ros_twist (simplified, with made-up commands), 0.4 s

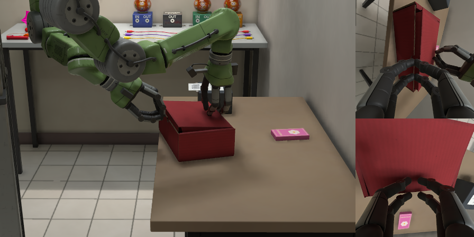R 486 -12 104, 0 22 -98, -4 97 22, 12, tips 19 -14 147, 18 14 146, -18 13 146, -18 -14 146. L 326 -9 106, 78 -3 -63, 63 -2 78, 0, tips 19 4 145, 18 -6 146, -18 -6 146, -18 4 146. Base. Camera -12 -1379 625, 26 90 -36, 96 -28 0

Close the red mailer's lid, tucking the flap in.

right_twist: {linear: {x: -0.001, y: -0.002, z: -0.021}, angular: {x: 0.00, y: 0.00, z: 0.00}}
right_gripper: {position: 0.019}
right_thumb: {thumb_x: 0.000, thumb_y: 0.000, thumb_z: 0.000}
right_index: {index_x: 0.000, index_y: 0.000, index_z: 0.000}
right_middle: {middle_x: 0.000, middle_y: 0.000, middle_z: 0.000}
right_ring: {ring_x: 0.000, ring_y: 0.000, ring_z: 0.000}
left_twist: {linear: {x: -0.022, y: 0.001, z: 0.005}, angular: {x: 0.00, y: 0.00, z: 0.00}}
left_gripper: {position: 0.000}
left_thumb: {thumb_x: 0.000, thumb_y: -0.005, thumb_z: -0.004}
left_index: {index_x: 0.000, index_y: 0.005, index_z: -0.006}
left_middle: {middle_x: 0.000, middle_y: 0.005, middle_z: -0.006}
left_ring: {ring_x: 0.000, ring_y: -0.005, ring_z: -0.006}
cmd_vel: {linear: {x: 0.000, y: 0.000}, angular: {z: 0.000}}
